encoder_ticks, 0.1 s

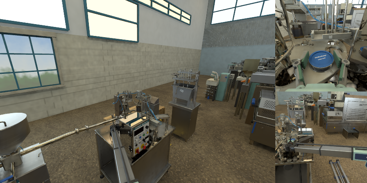R joints 27 80 281 281 -92 -69 -80, 920 -690 1024, -10 -99 -3, -99 10 0, 73. Torso joints 715. Base. Camera 21 104 1752, 68 -68 -29, -71 -71 0
2360,2960,281,281,1000,1268,1136,73,715,0,0,2048

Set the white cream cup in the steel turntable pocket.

2360,2954,282,282,998,1268,1142,64,715,0,0,2048
